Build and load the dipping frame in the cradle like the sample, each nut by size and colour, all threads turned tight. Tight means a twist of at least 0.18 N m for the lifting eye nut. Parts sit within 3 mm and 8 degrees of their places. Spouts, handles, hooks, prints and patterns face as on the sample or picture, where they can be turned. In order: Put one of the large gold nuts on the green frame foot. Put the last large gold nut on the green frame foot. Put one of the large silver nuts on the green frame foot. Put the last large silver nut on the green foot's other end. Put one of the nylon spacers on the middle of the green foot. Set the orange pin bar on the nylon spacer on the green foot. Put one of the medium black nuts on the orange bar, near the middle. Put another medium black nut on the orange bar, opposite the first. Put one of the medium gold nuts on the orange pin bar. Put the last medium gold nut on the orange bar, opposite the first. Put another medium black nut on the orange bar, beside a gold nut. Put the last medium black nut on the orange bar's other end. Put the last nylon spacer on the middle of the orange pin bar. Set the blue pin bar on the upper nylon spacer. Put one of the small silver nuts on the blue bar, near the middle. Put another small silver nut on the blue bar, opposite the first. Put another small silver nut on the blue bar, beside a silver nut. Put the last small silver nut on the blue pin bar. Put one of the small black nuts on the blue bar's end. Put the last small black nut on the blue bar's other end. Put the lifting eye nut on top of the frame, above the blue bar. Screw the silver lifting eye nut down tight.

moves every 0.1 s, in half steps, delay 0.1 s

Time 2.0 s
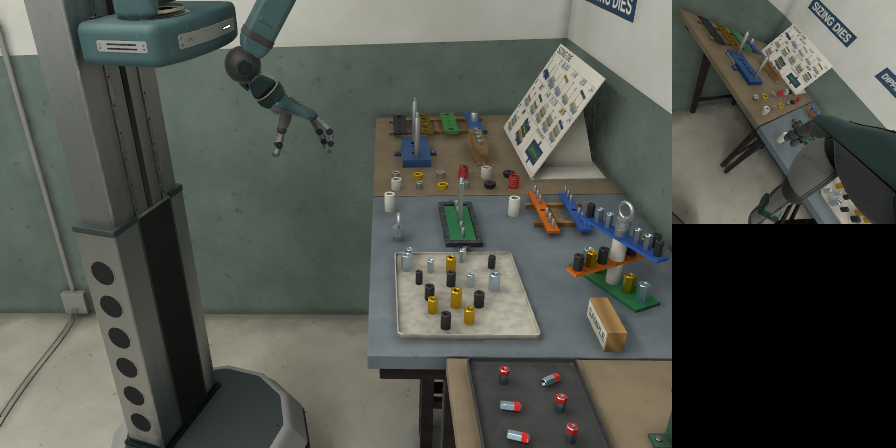C527 R474621586500600500597500524096t515488623i521606624m504606625e488490586

hold
Rm500498500
Ri498500500m500481499
Ri496500500m500456485
Ri495500500m501445462
Rm502458456
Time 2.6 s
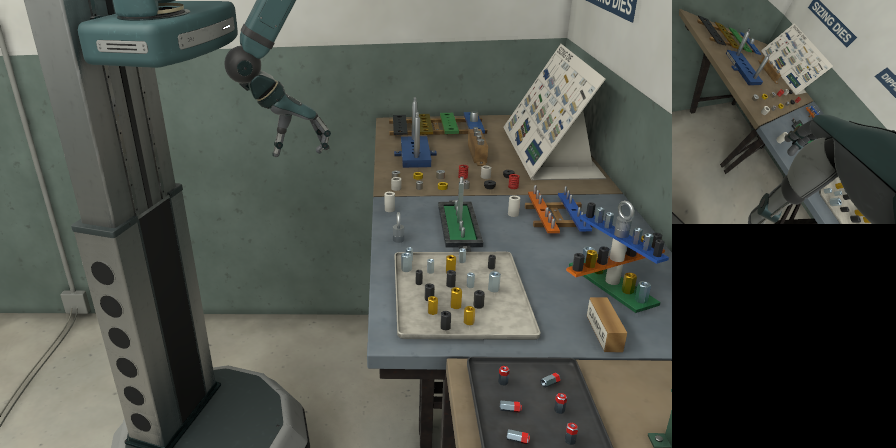C527 R474621586500600500597500524081t515488623i518606624m504562610e488490586

Ri498500500m502481468
Rm501495486
Rm501498493
Rt500501500i499499500m500500495
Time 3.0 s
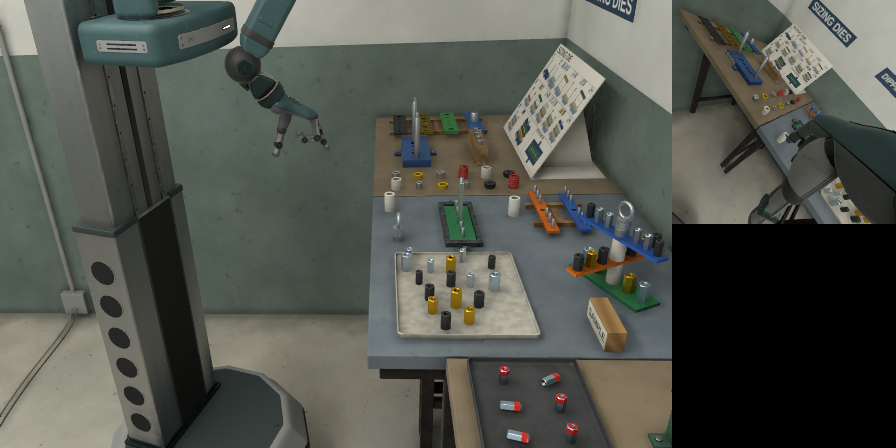C527 R474621586500600500597500524071t515488623i516605624m506544578e488490586

R516500485500506500500t500511501i499489501
R540500465500518500500t500514501
R563498442500526500500t500515501i500486501
R578498426500530500500t500513500i500487500
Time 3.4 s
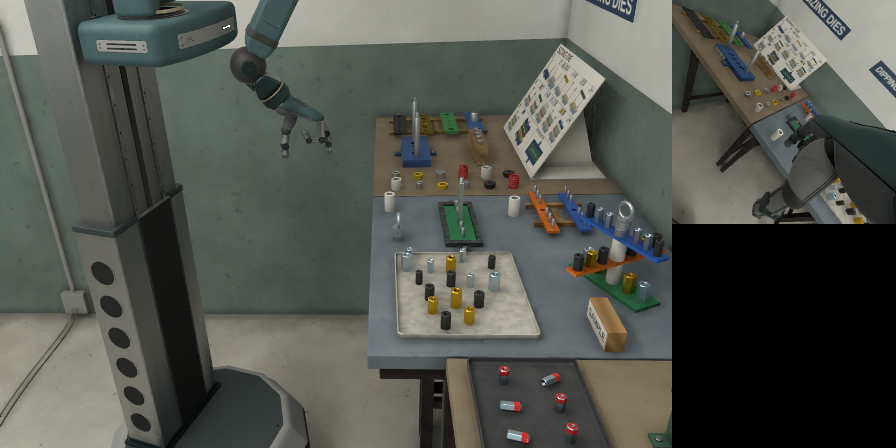C527 R481621580500600500599500514052t515501624i515593625m506544574e489487577

R586498418500530500500t500513500i500487500
R589498417500530500500t500513500i500489500
R591498416500526500500t500512500i500488500
R589498415500524500500t500510500i500488500
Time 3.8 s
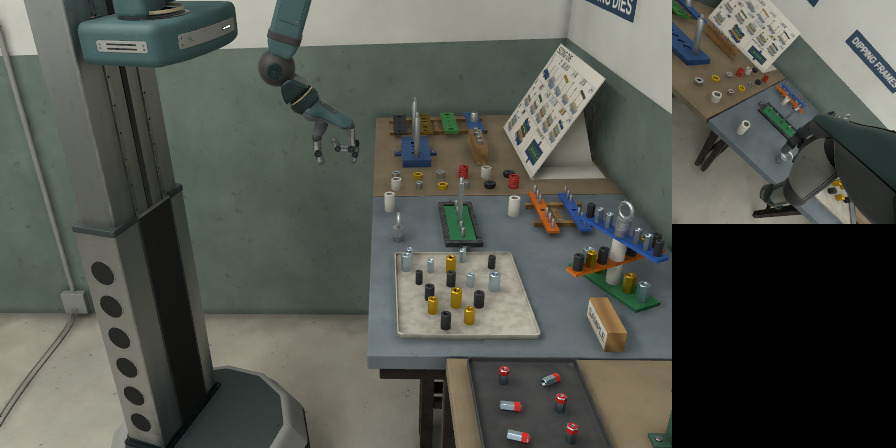C527 R499621564500600501600501493029t515516624i515577625m506544574e487481561

R589498415499520498500t500509500i500495500
R587498416497518499500t500503500i500495500
R587498416498516501500t500503500
R589496415500516500500t500502499i500496499
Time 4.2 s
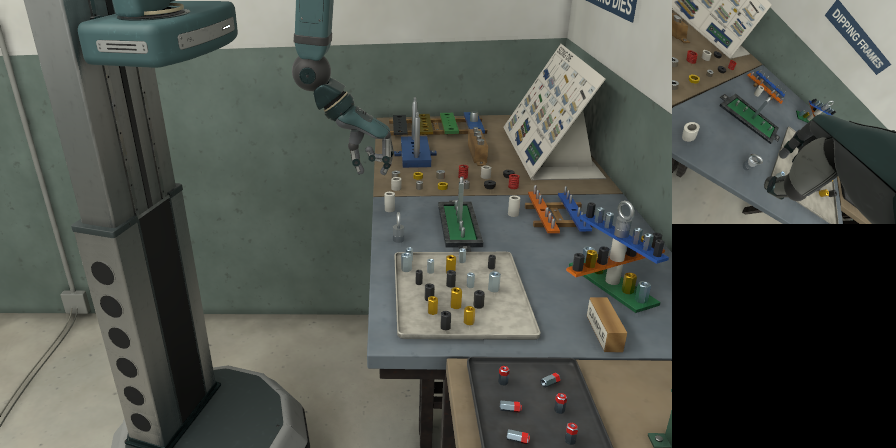C527 R518620547499600500598501480018t515523624i515570625m506543574e485480550

R589498415499514498500t501512497i502487497m500500498
R587498416499512498500t500504499i500495499m501500500
R586498418499512498500t500510498i501490498m500500498
R588498417500512500500t499495501i499505501m500500501
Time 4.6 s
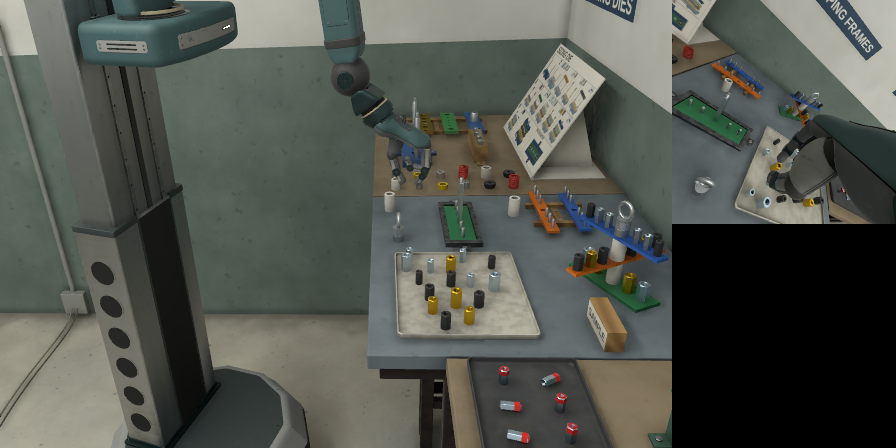C527 R536620531500600500596500471006t516531623i516561624m507543573e484483542

R578498426500508500500t499495502i499506502
R562498439499506498500i499508502m500500502
R542498459499504498500t500497501
R524500475
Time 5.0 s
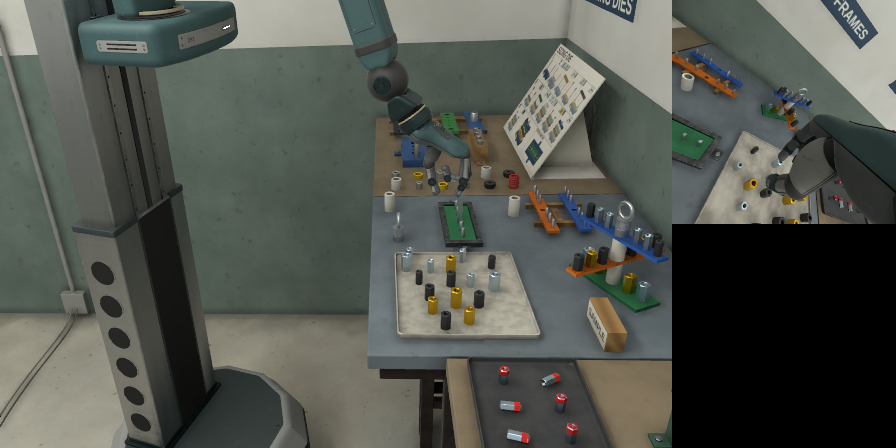C527 R549620518500600500594500466014t515526625i515567625m506543574e485488538

R510500487
R502500495
hold
hold
hold
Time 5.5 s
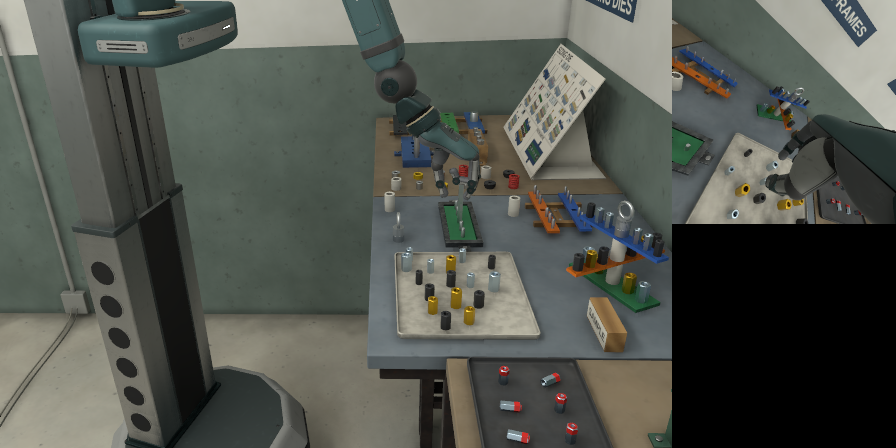C527 R551620517500600500594500465015t515526624i515568625m507543574e485489537

R500506500500500500500
R500520500e500520500
R500534500e500534500
R500540500e498540501
R500532500e498532501
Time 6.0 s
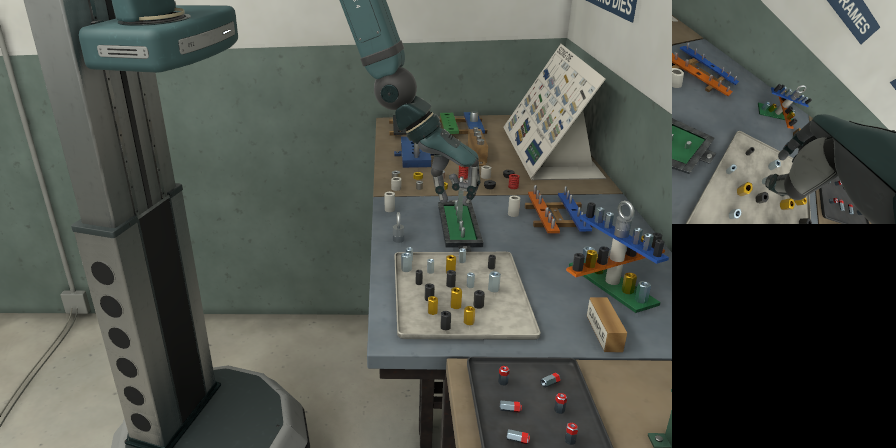C527 R551625517500600500594500465015t515526624i515568625m507543574e485495537

R498518501
R500504500
hold
hold
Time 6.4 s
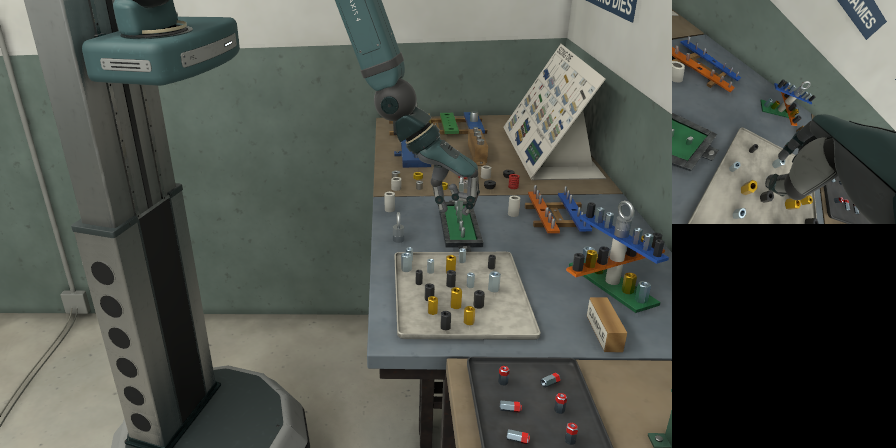C527 R551628517500600500594500465015t515526624i515568625m507543574e485497537

hold
R498524494500502500500
R496548489
R494568485500504500500
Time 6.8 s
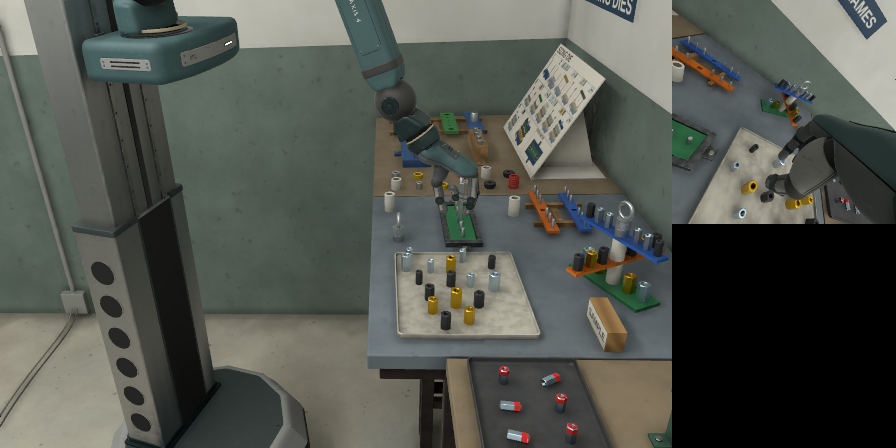C527 R550631516500600500594500465015t515526624i515568625m507543574e486501536

R493572483
R492566486
R493550488499502498500
R494532491
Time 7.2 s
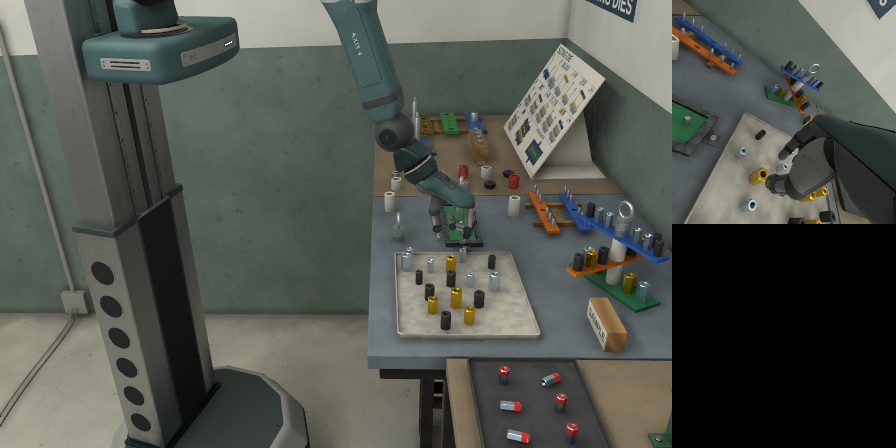C527 R549645513500600500593500463015t515526624i515568625m507543574e487513534

R498518494500502500500
R501506497
hold
hold
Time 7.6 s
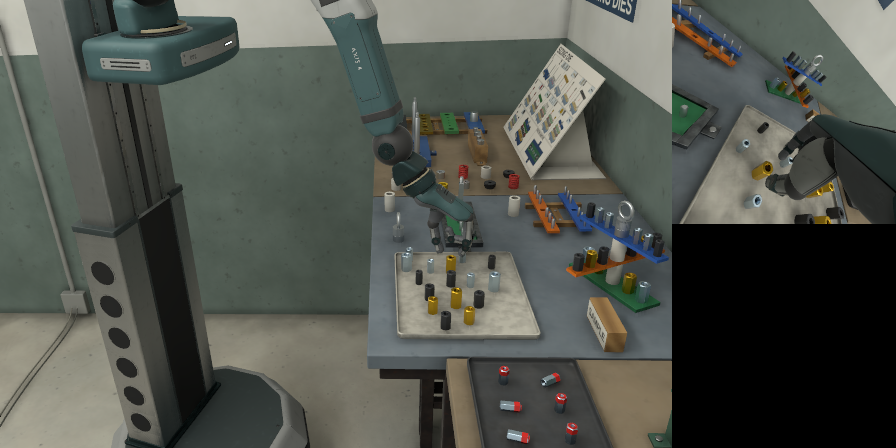C527 R549648512500600500593500462015t515526624i515568625m507543574e487515533

hold
hold
R500516504
R501530508500498500500
R502532510
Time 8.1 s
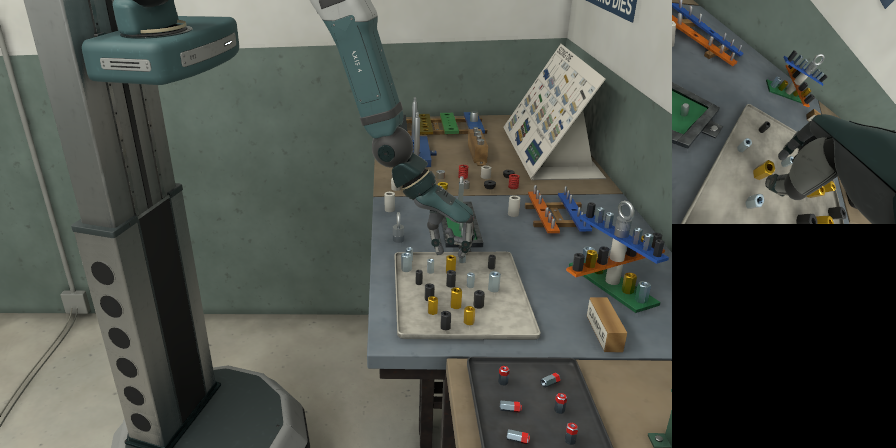C527 R549651513500600500593500463015t515526624i515568625m507543574e488518534

R503522507
hold
hold
hold
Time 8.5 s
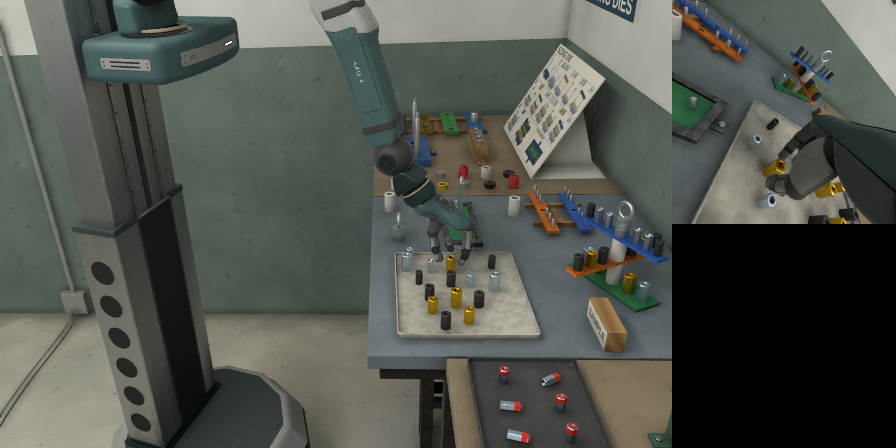C527 R549654514500600500593500463015t515526624i515568625m507543574e488521534

Rt500506500i500495500
hold
Rt500506500i500494500
Rt500505500i500494500
Rt500501499i500498499
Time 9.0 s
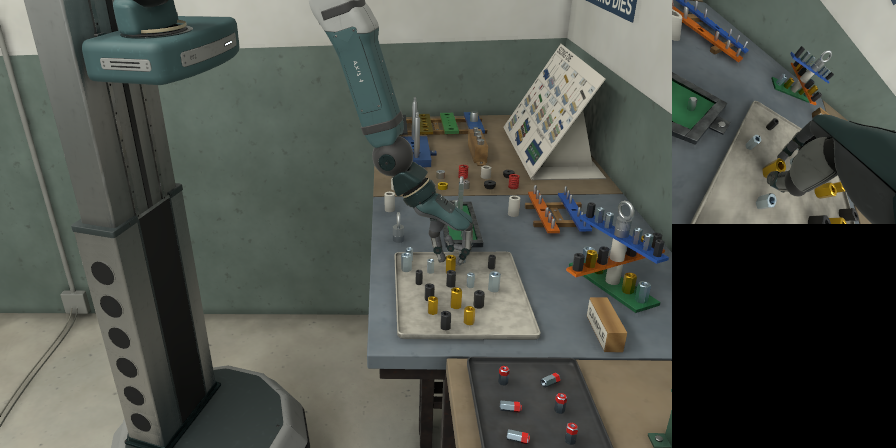C527 R549654514500600500593500463007t515531625i515564626m507543574e488520534

Rt501505498i501495498m500500499
Rt501509497i502491497m500500497
Rt501511497i502490497
R501492502m500500497
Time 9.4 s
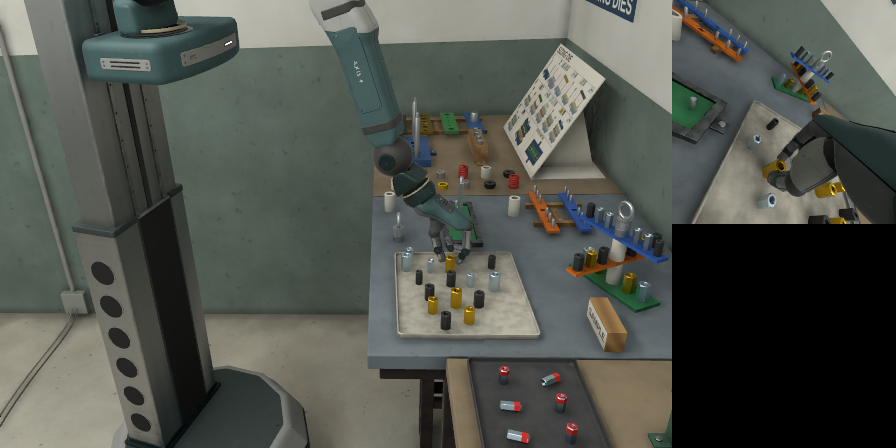C527 R549654514500600500593500463006t515532624i516562625m507544573e488521534

R500476506500498500500m500500497
R500464528500494500500m500500497
R498464559500490500500m500500497
R496472588500484500500
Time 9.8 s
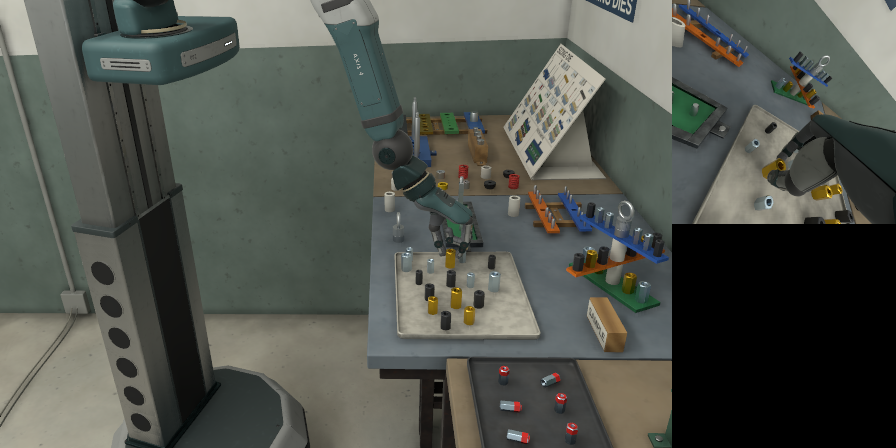C527 R549650516500600500594500465006t515532624i516562625m507544570e488516535

R494478604500480500500m500500497
R495480612500478500500
R494480614500478500500m500500497
R495480616501478502500
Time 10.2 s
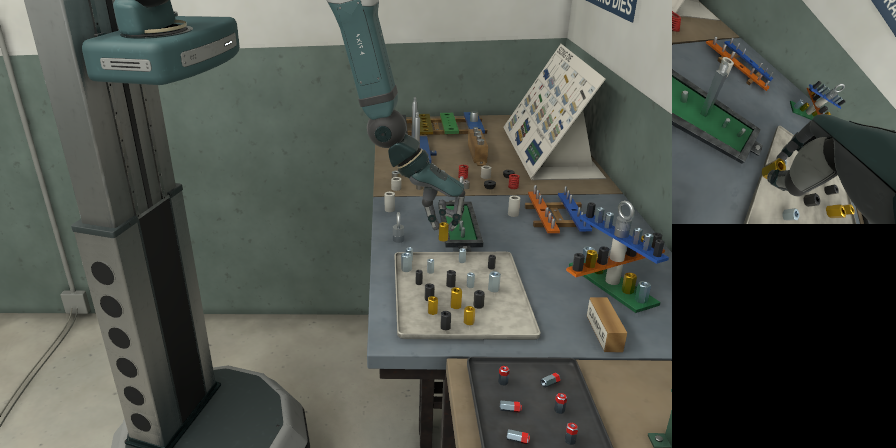C527 R548645536500600500597499477006t515532624i516562625m507544566e491509546

R496480618501478502500m500501497
R498484619500478500500
R503484620500476500500
R520494608500478500500
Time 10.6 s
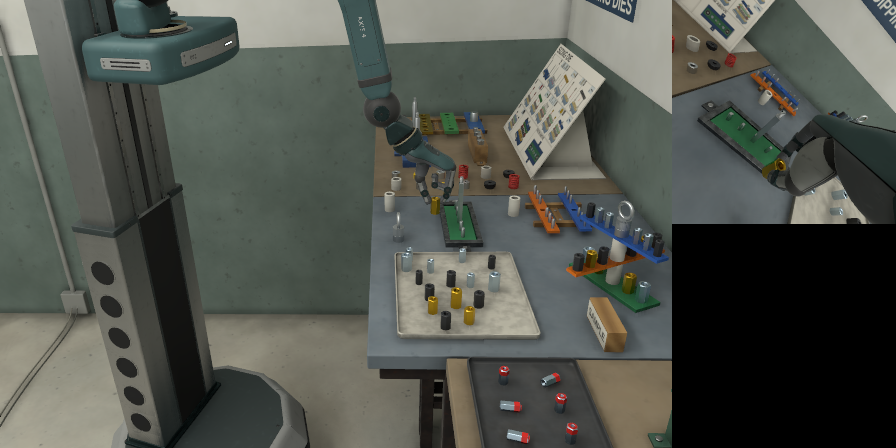C527 R548641562500600500600500495006t515532624i516562625m507545563e492504563

R549508584500484500500
R566520551502492499500
R566524519
R551520499500502500500
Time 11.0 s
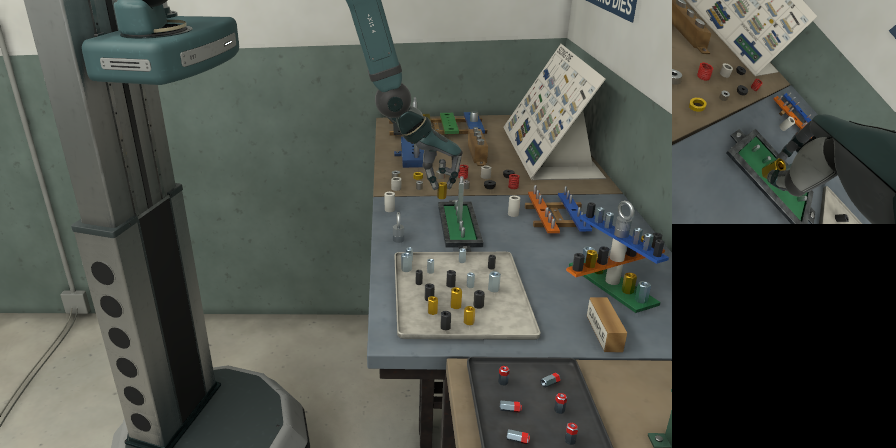C527 R557643576500600500600500505006t515532624i516562625m507545563e493511569

R532512494
R516506496
hold
hold
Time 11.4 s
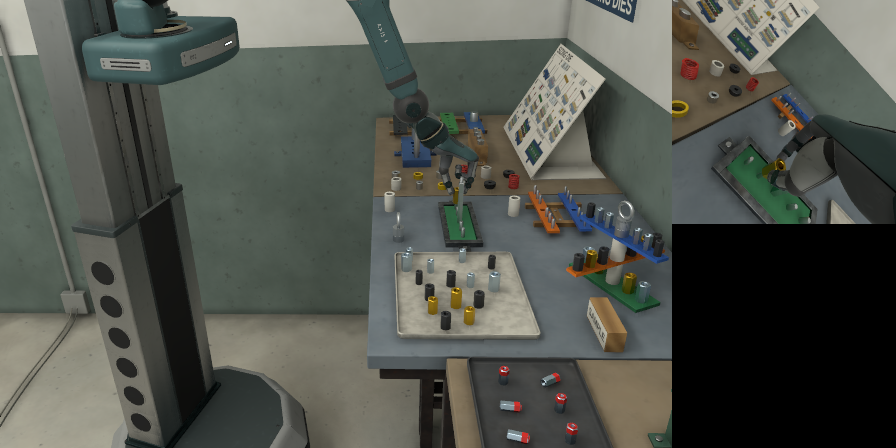C527 R563645575500600500600500504006t515532624i516562625m507545563e494515569

hold
hold
hold
R500504500
R500510500
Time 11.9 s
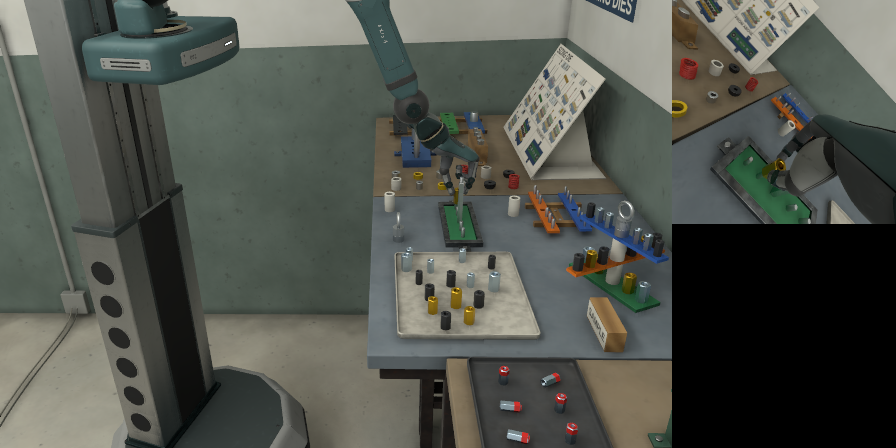C527 R563645575500600500600500504006t515532624i516562625m507545563e494515569

R499514498
R499516498
R500520500
R500526500
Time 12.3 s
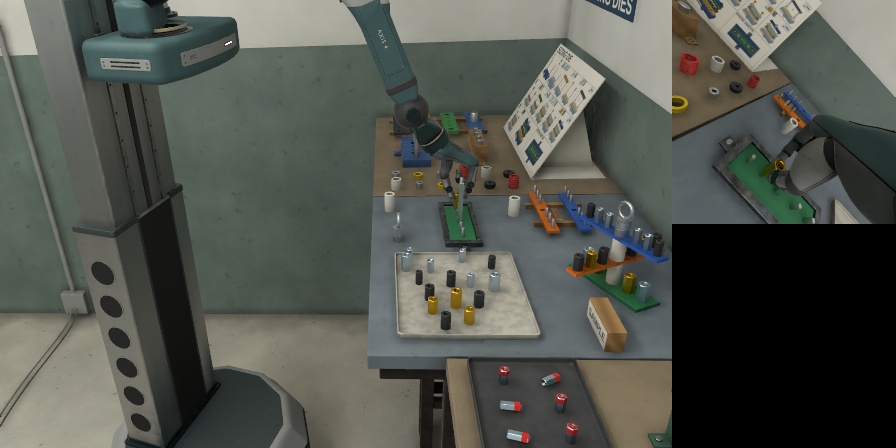C527 R563649575500600500600500504006t515532624i516562625m507545563e494518569

R500524500
R500518500
hold
hold
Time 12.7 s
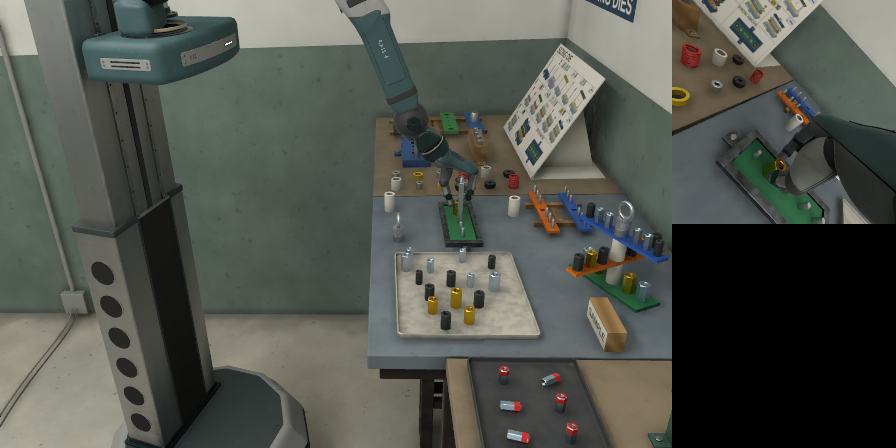C527 R563653575500600500600500504006t515532624i516562625m507545563e494522569

R500500500
hold
Rt501507498i501493498
Rt500502499i500498499
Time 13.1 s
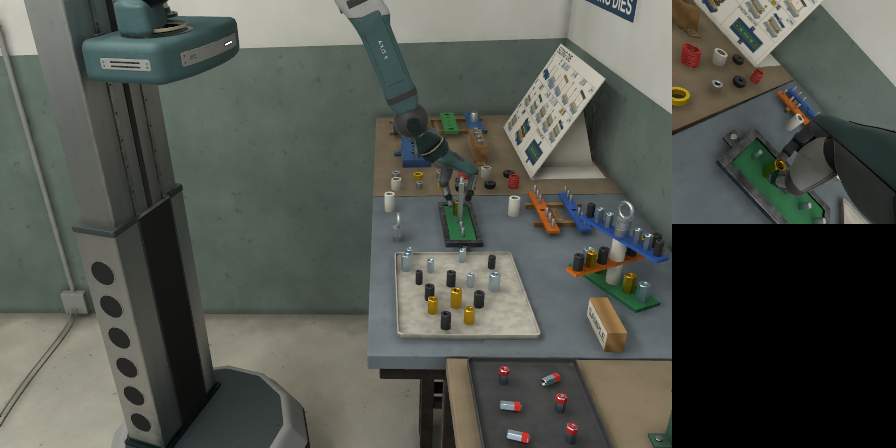C527 R563653575500600500600500504006t515532624i516562625m507545563e494522569

Rt500499500i500501500
R500498500t500497500i500503500
Rt500495500i500505500
Rt500494500i500506500m500499505
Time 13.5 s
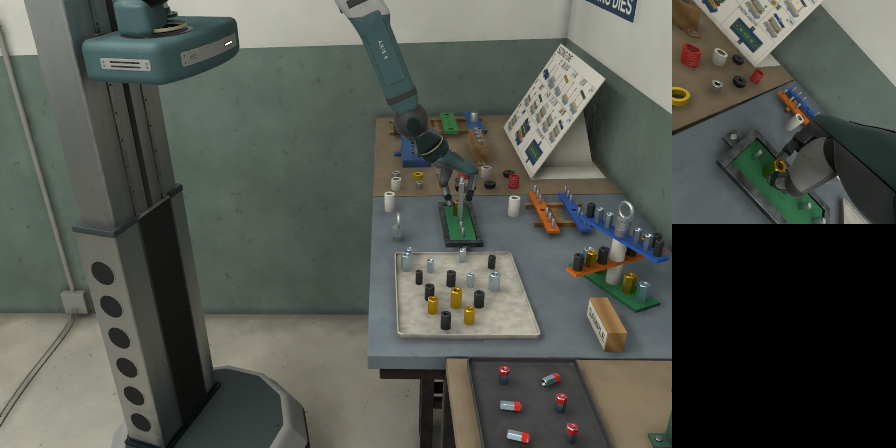C527 R563653575500600500600500504011t515529624i516565625m507545563e494522569

Rt500496500i500504500m500499506
Rm500500507
R500498500i499500500m499500506
R496484501m499500505
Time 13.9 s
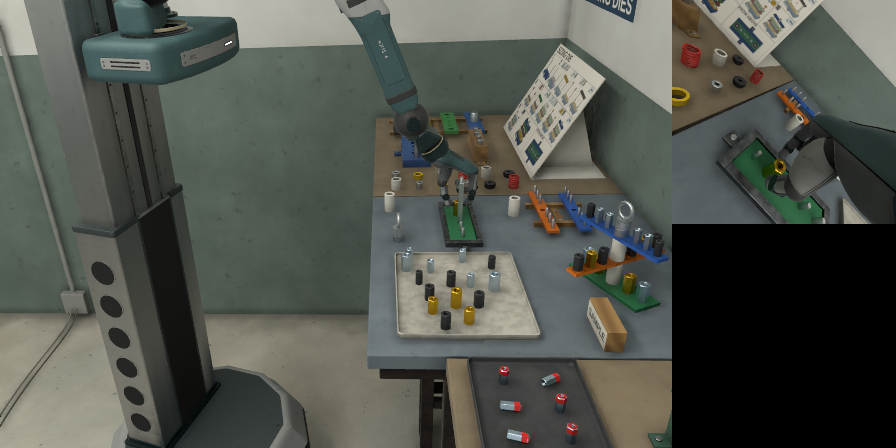C527 R563653575500600500600500504016t515525624i516569625m507544570e494522569

R490466502m500499503
R465450505502502499500m500500502
R440446507504504500500
R425452485508512499500
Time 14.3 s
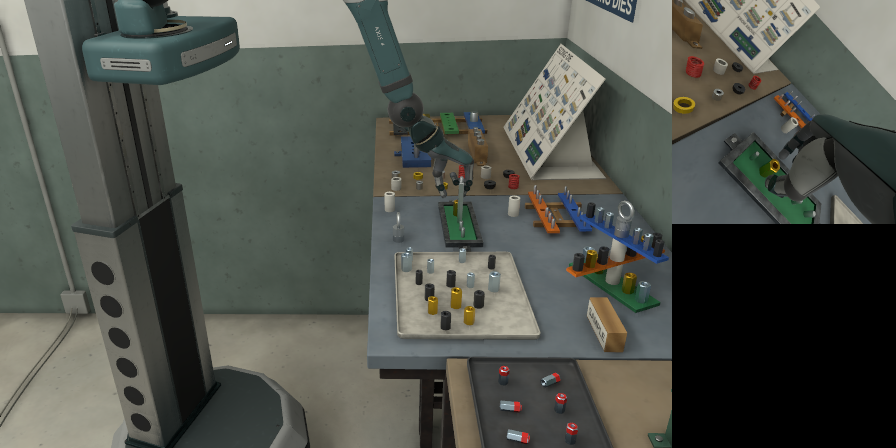C527 R559645576501600501600499504016t515525624i515569625m506543573e494515569

R428464456510522498500
R449482421511530500500
R472498399511534500500
R488508389508536499500
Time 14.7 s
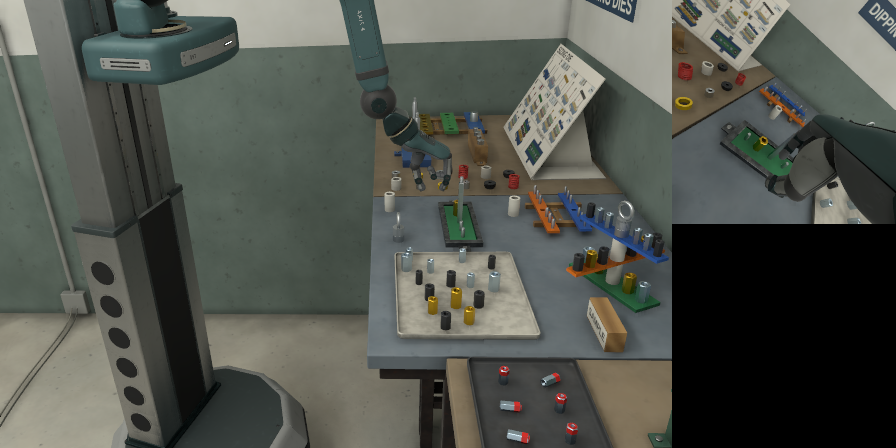C527 R546639563503600508599499484016t515525624i515569625m506543574e492503561

R492512385507534497500
R496512383507534497500
R495514381507536497500
R495512381509536496500
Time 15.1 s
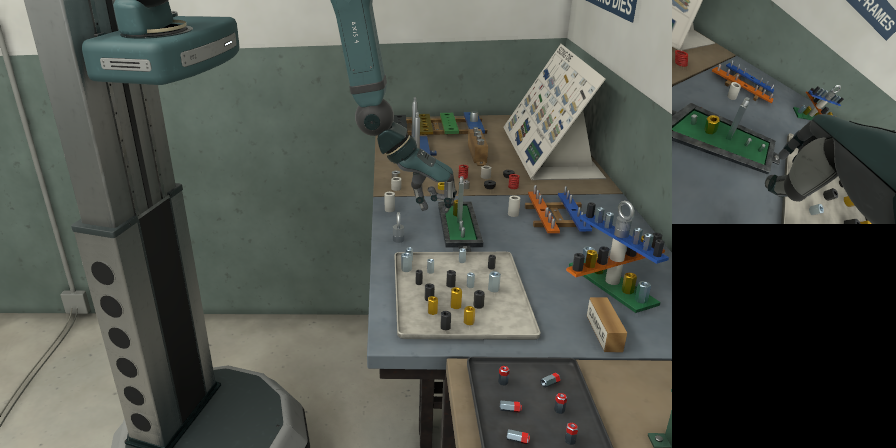C527 R546642540507599513592498460016t515525624i515569625m506543574e490506547

R494512384507534497500
R494512382507534495500
R494512382507534495500
R494514384507532495500
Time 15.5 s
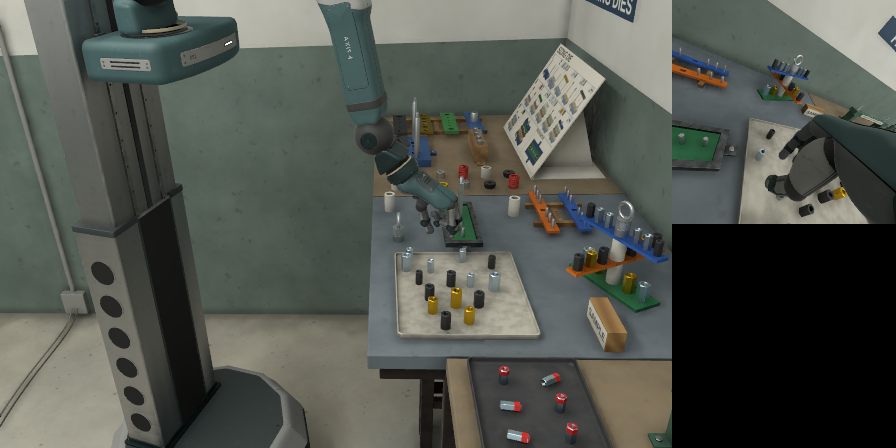C527 R545644517514598517579499439016t515525624i515569625m506543574e487510534

R492514385507532495500
R492512385506532493500
R493512386506530493500
R494510403504524494500
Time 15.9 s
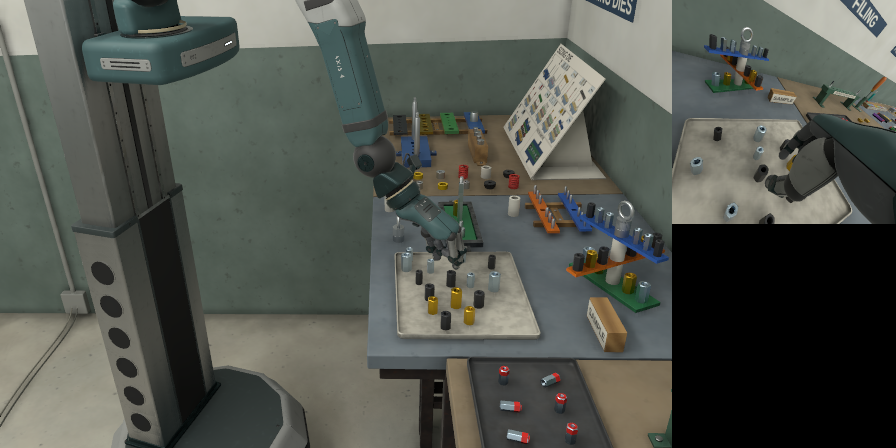C527 R545647497521596518565500424016t515525624i515569625m506543574e484515525

R494508427502518495500
R496504452501512497500
R497502471
R497500486500504500500
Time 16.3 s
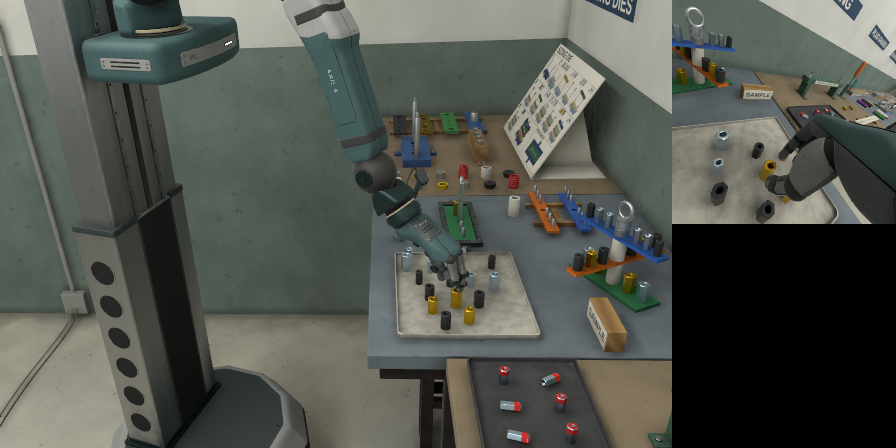C527 R544648483525595517556500417016t515525624i515569625m506543574e480520518

hold
R499500498
hold
R500500500500500500500
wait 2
R507516506500498500500
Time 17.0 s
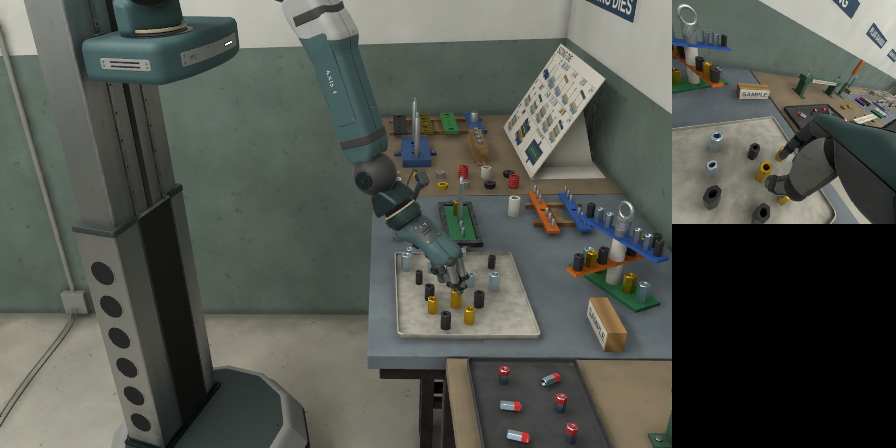C527 R544648483526595517555500417016t515525624i515569625m506543574e479520517

R515530511500496500500
R515532511
R512522508
R506510504
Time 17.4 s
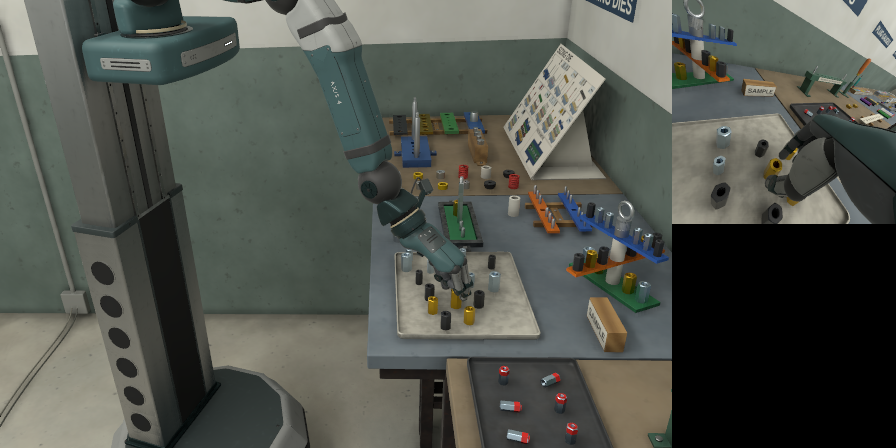C527 R546654485525595518557500418016t515525624i515569625m506543574e480526519

hold
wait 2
Rt500504500i500495500
hold
Ri500495500
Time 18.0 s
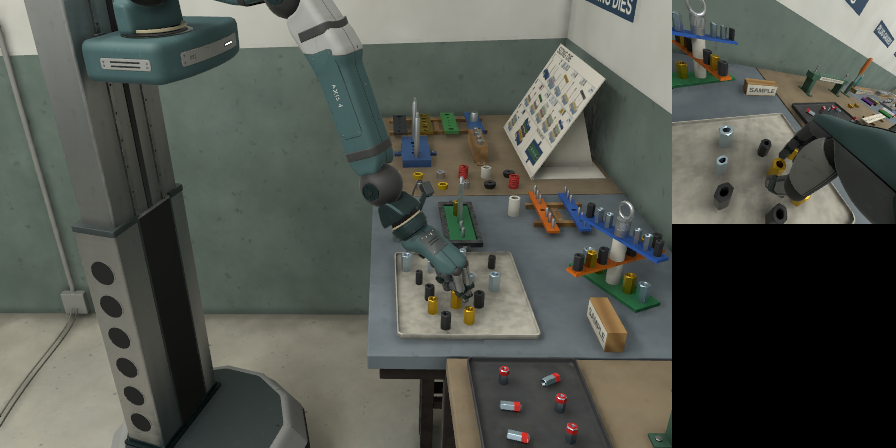C527 R547654485525595518557500418013t515527624i515567625m506543574e480527519

Rt500503500i501495500
Rt500503500i501495500
Rt500503500i501495500
Rt500499500i500499500
